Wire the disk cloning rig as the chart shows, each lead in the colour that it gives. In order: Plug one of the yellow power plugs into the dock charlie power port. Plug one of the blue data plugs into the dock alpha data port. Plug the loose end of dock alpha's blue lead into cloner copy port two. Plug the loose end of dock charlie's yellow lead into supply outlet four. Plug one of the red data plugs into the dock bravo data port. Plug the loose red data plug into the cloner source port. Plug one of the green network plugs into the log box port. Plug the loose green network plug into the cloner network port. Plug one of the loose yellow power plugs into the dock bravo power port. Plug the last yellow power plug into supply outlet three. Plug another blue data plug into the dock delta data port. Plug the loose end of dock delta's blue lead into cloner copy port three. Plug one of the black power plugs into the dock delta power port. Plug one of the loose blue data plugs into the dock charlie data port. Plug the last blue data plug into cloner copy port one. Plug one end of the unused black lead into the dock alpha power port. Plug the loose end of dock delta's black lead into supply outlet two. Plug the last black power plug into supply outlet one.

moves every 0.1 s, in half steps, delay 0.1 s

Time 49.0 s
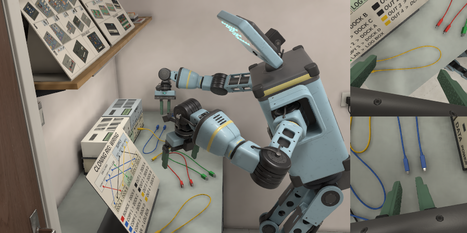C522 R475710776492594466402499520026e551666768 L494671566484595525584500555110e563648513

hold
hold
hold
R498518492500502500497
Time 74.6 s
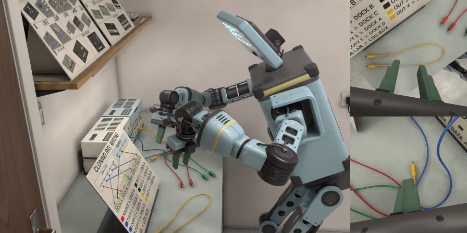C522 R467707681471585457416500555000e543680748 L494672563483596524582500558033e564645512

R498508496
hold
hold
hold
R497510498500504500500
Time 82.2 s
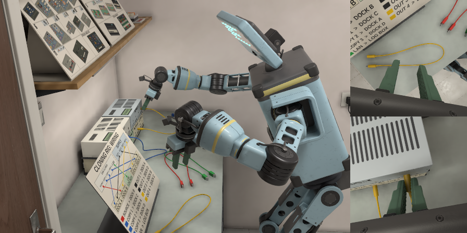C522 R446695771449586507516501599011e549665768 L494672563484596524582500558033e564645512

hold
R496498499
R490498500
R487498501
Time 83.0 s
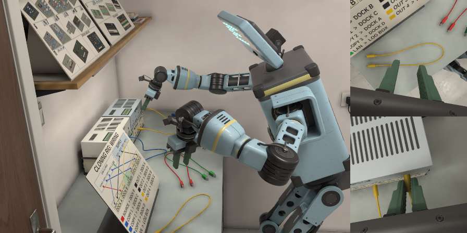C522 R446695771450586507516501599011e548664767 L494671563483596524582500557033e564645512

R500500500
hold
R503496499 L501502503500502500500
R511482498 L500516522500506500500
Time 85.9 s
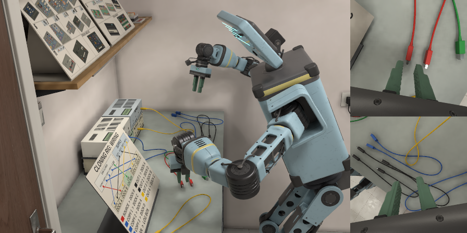C522 R518671760476595480434500575029e595653796 L496718611495594534599500517021e543668529

L498540511
L499524509
L499512504
hold
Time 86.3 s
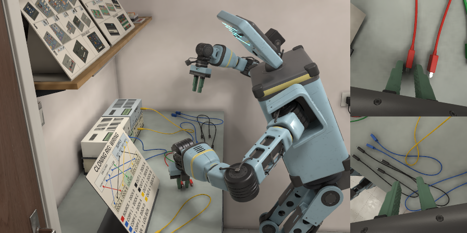C522 R518671760476595480434500575029e595653796 L495724613495594533599500517021e542671531

hold
L501502498500500500479
hold
hold
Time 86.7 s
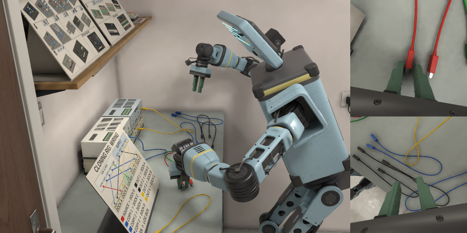C522 R518671760476595479434500575029e595653796 L495724613495594534599500517010e542671531

hold
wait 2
R496504471496506502500 L498482499
R491508438489510505500 L497460501
R483512411485514507500 L498436503502504501500e489472498
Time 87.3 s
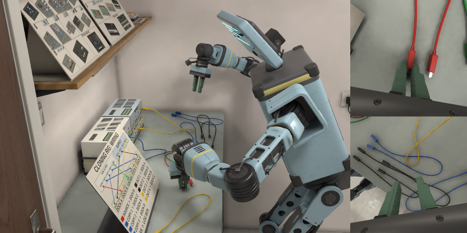C522 R517671756474594478436501577029e594654796 L495721613495594533599500517009e542670531

R474514397482518509500e463524487 L499428512505512503500e489470498
R460516392479520510500 L496432524513530509500
R450514396477520509503 L495446535520544514500
R451514391478518507500 L493460542522550517500
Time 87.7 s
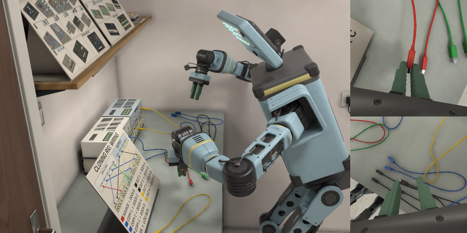C522 R511674735465588469447509584030e583662791 L495707616496592540600504501009e540665531

R454514386478518507500 L494468544523552523500
R460514381477518509500 L496478545526552525500
R465514377475518507500 L494482544527550528500
R473514373477516506500 L494486544526548530500
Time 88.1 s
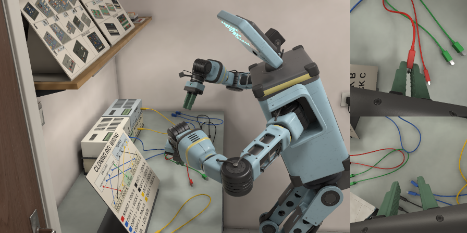C522 R501677710456580460458521588032e568672781 L493701626500582557591523467009e538668534

R484514371475516505500 L492486543527546531500
R507514374475516505500 L495490543528544534500
R528512378477514506500 L495490543528542536500
R537512390478514504500 L497490544529542539500e498524518
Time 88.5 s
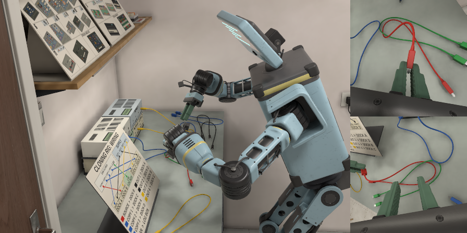C522 R500680683449571451467536587032e557682766 L492699635503570571567551447009e538674537

R533516399479512503500 L495490543529540539500
R513518410479510503500 L493490542529534539500
R494520421483508503500 L494492537527530538500
R481522443490504500500 L495492528522524532500
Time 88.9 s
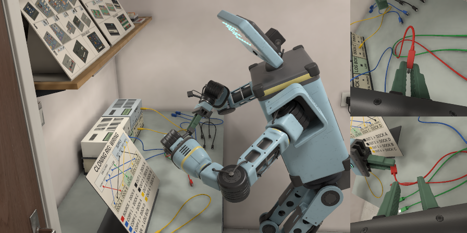C522 R505684662443562445473549583032e554692751 L491697644507555583534577446009e537680542

R479522464496502499500 L497494522517518524500
R486514485e496504492 L498496513510510514500
hold
hold
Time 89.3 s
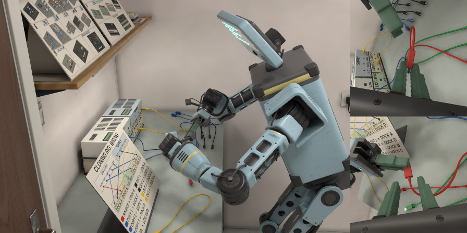C522 R501687655443560444475552582032e553694747 L490696648509547588516586452009e537683544

hold
hold
R500502500
R496506495
R489514485
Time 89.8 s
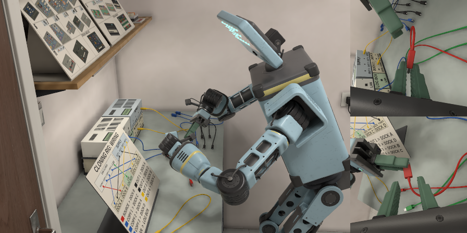C522 R501687655443560444474551582032e553694748 L490695648509547588516586452009e537683544

R481522478499500502500
R478526475
R480522479
R486516485
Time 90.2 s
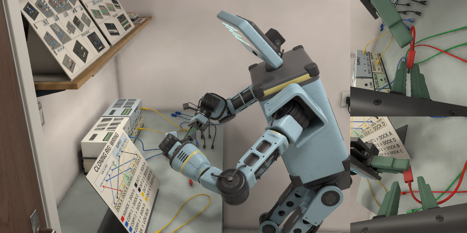C522 R497692650442559444474552582032e553696744 L490695648509547588516586452009e537683544

R491510492
hold
hold
R500500500502500501469
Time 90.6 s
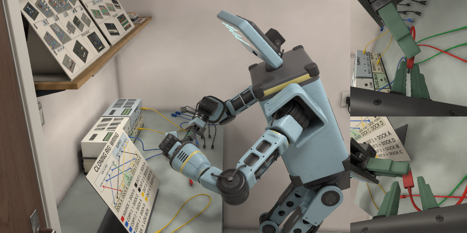C522 R496694649442559444474552582032e553697743 L490695648509547588516586452009e537683544

hold
R500500500500500500500
hold
hold
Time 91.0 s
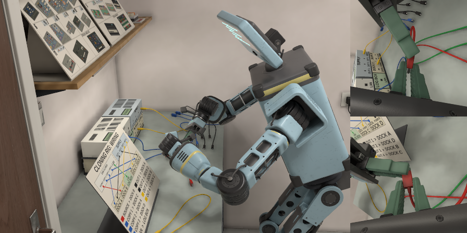C522 R496694649442560445474551582016e552696742 L490695648509547588516586452009e537683544

hold
L500500500500500500517
hold
hold
hold
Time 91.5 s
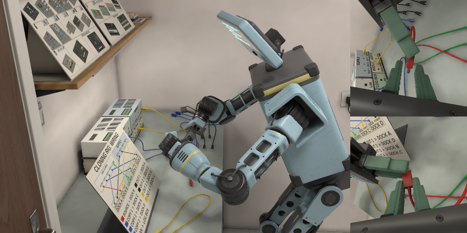C522 R496694649442559444474551582016e552696743 L490695648509548588516586452026e537683544

L498496492
L497486476
L497478454496496495500
L500474437490488486500e516464455
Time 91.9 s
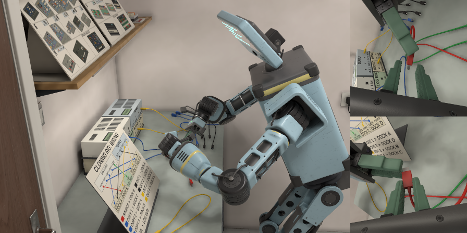C522 R496694649442559444474551582016e552696743 L490693643508548587518585451026e538681541

R489496509504504501500 L500474425485480475500e519454448
R469490527512510501500 L502476423481474468500e519452450
R444484546521518502500 L503480425478470465500e521452456
R425478563528524502500 L504480427476466464500e523452460
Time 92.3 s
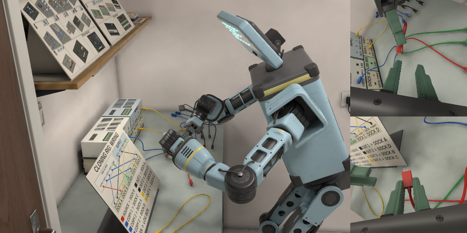C522 R489692654438563454480544587016e549693743 L490688627504558581544572446026e543671531

R418476570532528503500 L504482427476464464500e523454463
R417478572532528503500 L504484427476462464500e523456467
R417480572532528503500 L504484427478460465500
R418482570532526503500 L504482430478458468500
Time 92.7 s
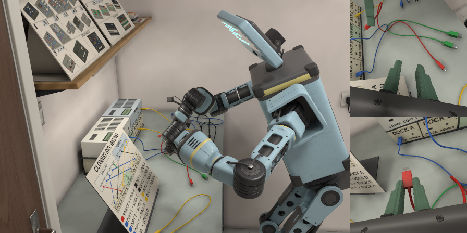C522 R471687669431570483498522597016e541681741 L491684611499571571575547453026e548662523

R421496562530524501500 L506484431478456468500
R425514553526520501500e476468481 L504484430480454469500
R432538539519516501500e485484483 L504484430480452472500
R446558522509508501500 L504484430481450475500
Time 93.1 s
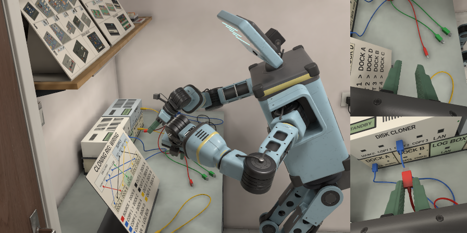C522 R455691681430571507513503599016e536675737 L492680596494581558595523477026e553655518

R457566509503502502500 L504482430481450478500
R462572506 L506482431481448478500
R464566500 L506482431483448479500
R466562496 L505484429484446481500
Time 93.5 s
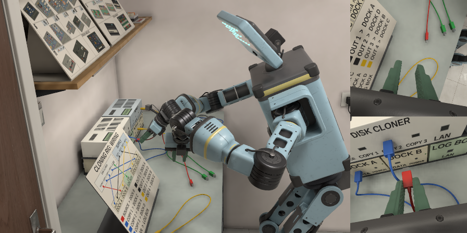C522 R447705683430570509514502599016e537679733 L493676581489590543599506513026e559650514

R470550491 L504484430484448484500
R475536483 L504482435485450487500
R480524479 L502484443488456489500
R486512478 L503488453490464493500
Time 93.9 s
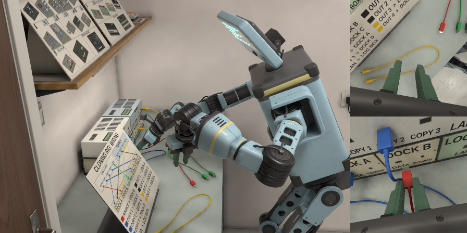C522 R441713680429570509514502599016e537680728 L494673568485594530589500545026e562647513

R491506484 L503494471495476497500
L502498487498490499500
L499500497
R500500500
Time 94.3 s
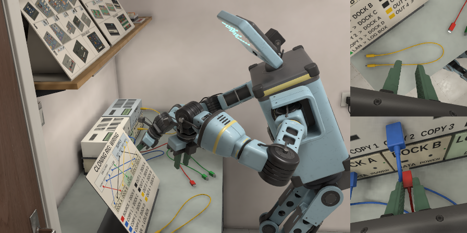C522 R440714678429570509514502599016e536680724 L495672563484596524582499557026e565646512

hold
R496500499
R486502503501502506500
R479502503
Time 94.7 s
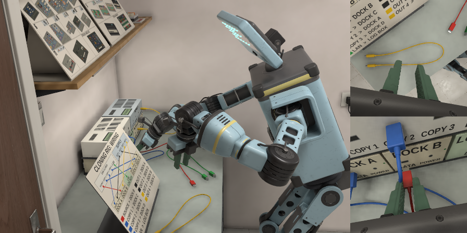C522 R439714678428569509515502599016e536680723 L494672563484596525582499557026e565646512

R479504503502500504500
R479500503
R479500503
R478500504e491482489
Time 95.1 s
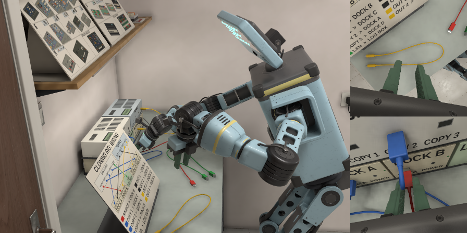C522 R435715678428568510515501599016e535678720 L495672563484596525582499557026e565646512

R475500505499500502500
R474500506
hold
hold
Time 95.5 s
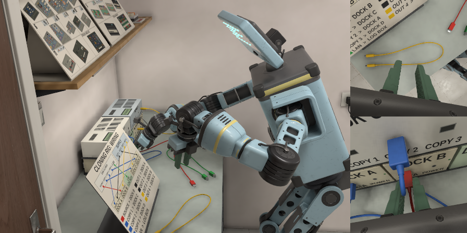C522 R434715678428569510515502599016e534677719 L495672563484596525582499557026e565646512

R481500504
R486500503
R496500502
R503500499
R506500499
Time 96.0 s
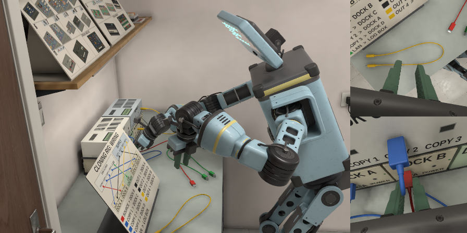C522 R434715678428568510515502599016e534677720 L494672563484596525582499557026e565646512

R506500499
hold
hold
R497500501
R489500502
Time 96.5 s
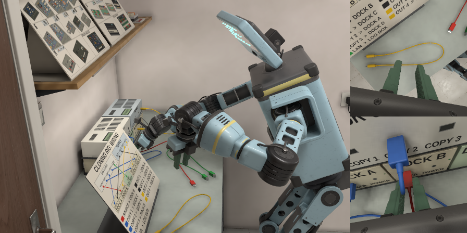C522 R434715678427568510515502599016e534677720 L494672563484596525582499557026e565646512

R486500503
hold
R493500503
R497500501499500502517
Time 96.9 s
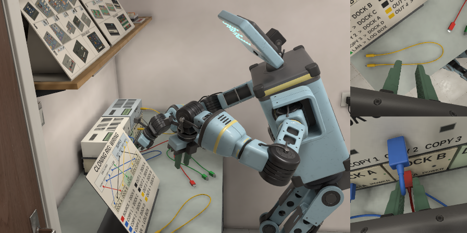C522 R434715678428569510515501599016e534677720 L495672563484596525582499557026e565646512

R499500502
hold
hold
R503498499
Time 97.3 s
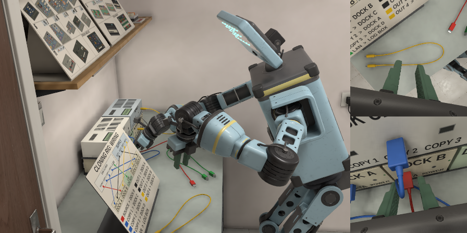C522 R434715679427568509515502599033e534677720 L494672563484596525582499557026e565646512

R514486497
R529470496
R541446494501496498500
R546426493503492495500
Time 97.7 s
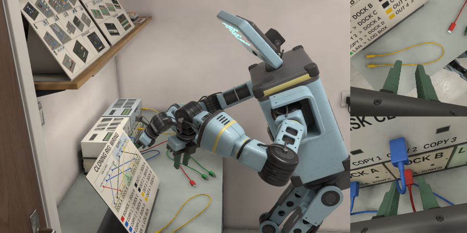C522 R438710678427568509514502599033e535678725 L494672563484596525582499557026e565646512

R544406492506488492500e490462532
R542396492507484490500e486450527
R544396492509474487500e485446526
R552408492511466481500
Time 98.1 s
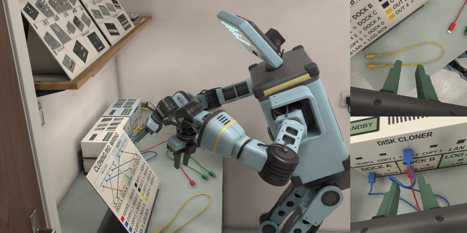C522 R447690676431572505504497600033e533669731 L494672563484596525582499557026e565646512

R560436490513454477500
R568464489514444476500
R576494489511440476500
R576508489510438478500
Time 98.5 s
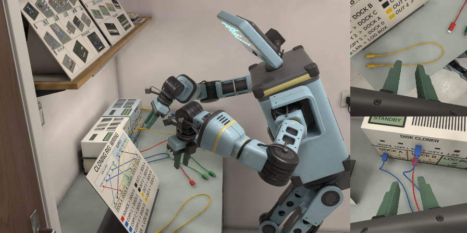C522 R461678674443582490468490594033e533664738 L494672563484596525582499557026e565646512

R574520490508438481500
R574526490505436482500
R577530490501436484500e520516535
R577534490499436487500e522518535
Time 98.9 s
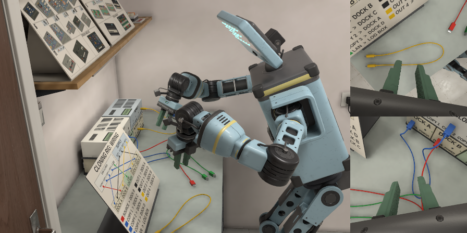C522 R477683672463589472429492569033e536667745 L494672563484596525582499557026e565646512

R576536492497436491500
R574536490493436493500
R572534491490440493500
R566530492489444495500
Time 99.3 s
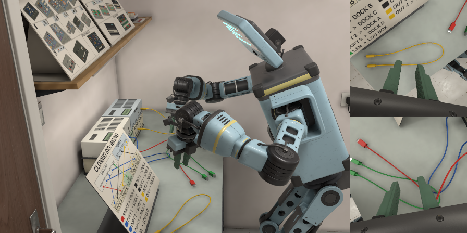C522 R493690670484589457405497530033e542673752 L494672563484596525582499557026e565645512

R555524494489454498500
R541518497491466499500
R523510499494482498500
R507504500498494499500
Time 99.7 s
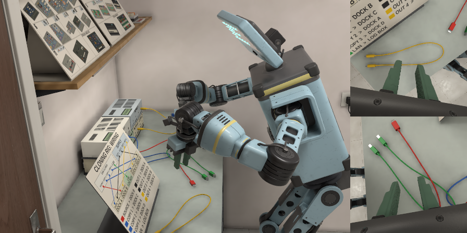C522 R504695668499586449400499500033e545677754 L494672563484596525582499557026e565645512

hold
hold
B500501501
B500503511
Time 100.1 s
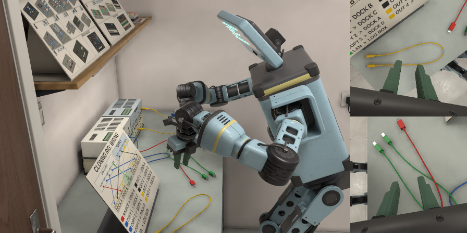C522 R504695668500586448400499499033e545677754 L494672563484596524582499557026e565645511

B500507527
B500511545
B501514557
B501516562
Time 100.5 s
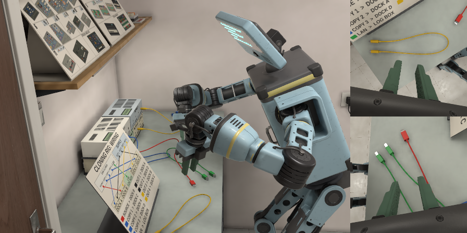C522 R502695651506586449401499487033e533677741 L505672545481596522575499566026e581645502

B501515558
B500512548
B500508533
B500504515
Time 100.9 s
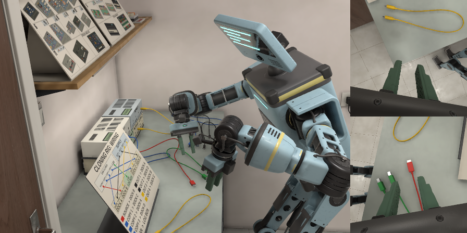C522 R503695628514586450404499473033e520677722 L521672524478596520564499577026e603645493

hold
hold
hold
R501500498
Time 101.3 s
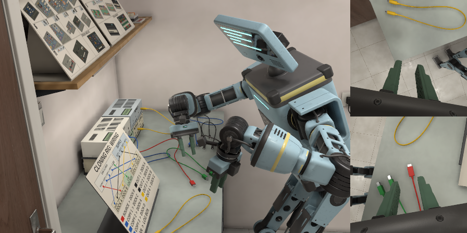C522 R502695628514586450404499473033e520677722 L521672524478596519564499577026e603645493

hold
hold
hold
R499518497 L490500518500506500500
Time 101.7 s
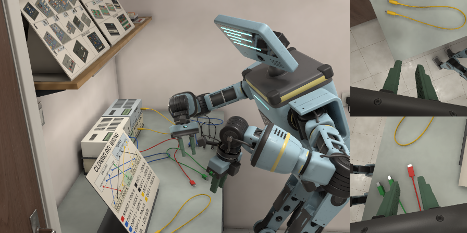C522 R503695628514586450404499473033e520677722 L521672524478596519564499577026e603645493

R502536494 L479500534500510500500
R501554491 L475500541500510500500
R500560490 L478498536500510500500
R501554491 L488498521
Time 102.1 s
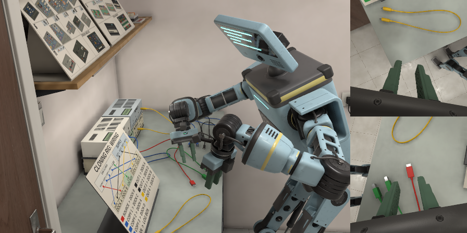C522 R503705626514586450404500473033e522682721 L517672532480596521570499572026e595648495

R502538494499498502500
R499520497
hold
hold
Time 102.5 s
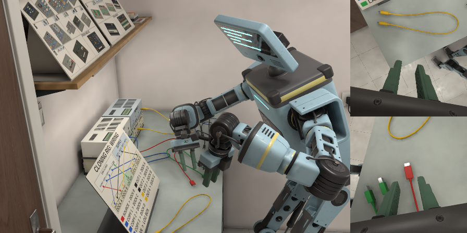C522 R503711626514586450404499472033e523684721 L516672532480596521570499571026e594648495

hold
hold
hold
R501498503
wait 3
R502520489500500500497
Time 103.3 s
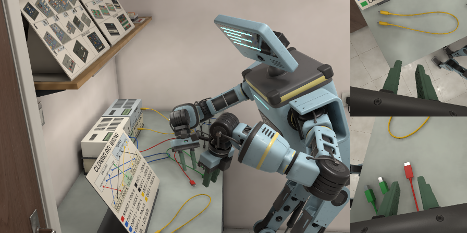C522 R503710626514586450404499472033e523684721 L516672532480596521570499571026e594648495

R505538479
R508550471499498497497
R506546473
R506538480
